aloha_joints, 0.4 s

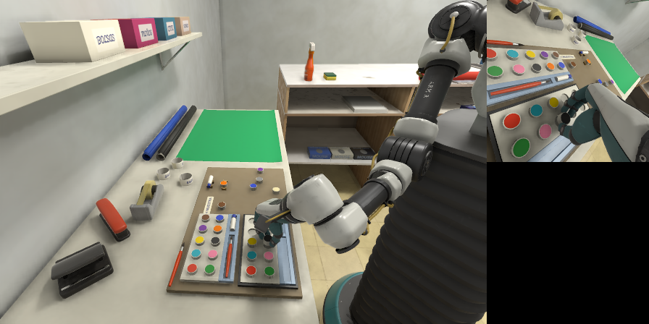R joints 33 -9 59 -44 -97 96, 524 -258 896, 0 0 -100, -9 -100 0, 17, tips 15 31 124, 23 63 125, 6 62 125, -10 42 57, -22 42 51. Torso joints 441. Base. Camera 820 43 1374, -50 -69 -52, -80 60 -1
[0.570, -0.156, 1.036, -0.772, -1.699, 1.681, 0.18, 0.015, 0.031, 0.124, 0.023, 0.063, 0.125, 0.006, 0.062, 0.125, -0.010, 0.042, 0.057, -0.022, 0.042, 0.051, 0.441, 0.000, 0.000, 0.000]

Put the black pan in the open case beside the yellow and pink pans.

[0.567, -0.156, 1.019, -0.769, -1.683, 1.694, 0.02, 0.015, 0.042, 0.121, 0.023, 0.058, 0.124, 0.006, 0.057, 0.124, -0.011, 0.042, 0.056, -0.021, 0.041, 0.052, 0.441, 0.000, 0.000, 0.000]
